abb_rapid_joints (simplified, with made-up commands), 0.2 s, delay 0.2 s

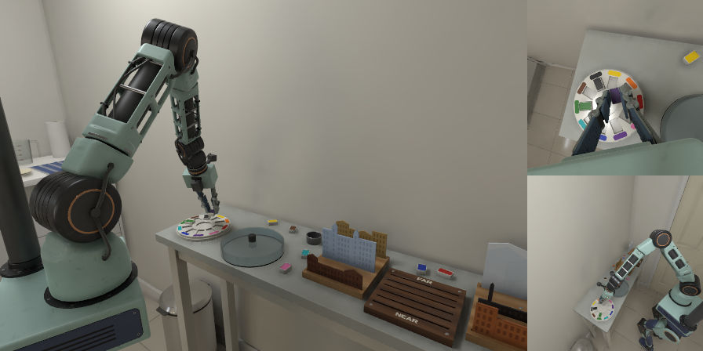R joints -24 39 32 110 116 -20 55, 415 438 82, 29 32 -90, 75 -66 1, 21. Torso joints 366. Base. Camera 59 -591 504, 47 84 -28, 87 -50 -4
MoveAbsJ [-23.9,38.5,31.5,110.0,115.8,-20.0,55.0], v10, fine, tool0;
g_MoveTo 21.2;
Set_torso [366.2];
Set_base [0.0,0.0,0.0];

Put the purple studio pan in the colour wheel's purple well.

MoveAbsJ [-29.8,31.3,22.5,123.7,103.0,-7.6,64.5], v300, fine, tool0;
g_MoveTo 15.5;
Set_base [-0.1,0.0,0.0];
